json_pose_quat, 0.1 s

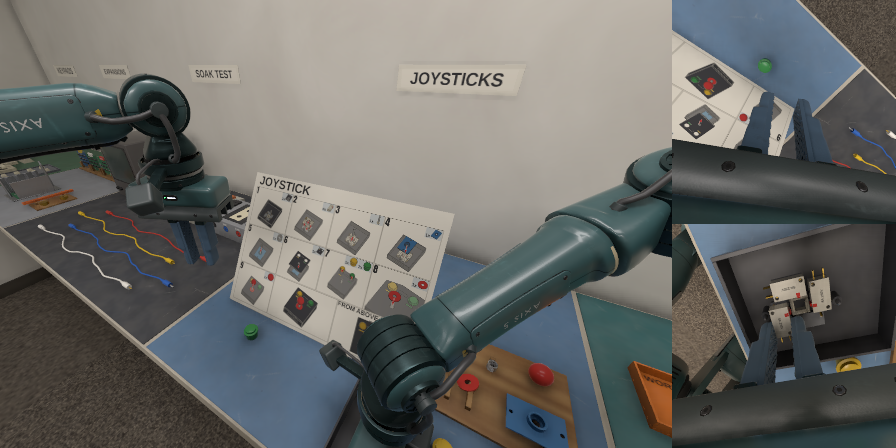R 258 -57 38, -2 0 -100, 86 -51 -1, 16. L 442 203 226, 0 1 -100, 9 100 1, 21. Base. Camera 120 0 473, 86 0 -51, 0 -100 0
{"right": {"position": [0.258, -0.057, 0.038], "rotation": [0.002, -0.868, -0.497, 0.008], "gripper": 0.016}, "left": {"position": [0.442, 0.203, 0.226], "rotation": [0.000, -0.044, -0.999, -0.004], "gripper": 0.021}, "base": [0.000, 0.000, 0.000]}

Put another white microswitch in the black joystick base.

{"right": {"position": [0.258, -0.057, 0.030], "rotation": [0.006, -0.868, -0.497, 0.006], "gripper": 0.013}}
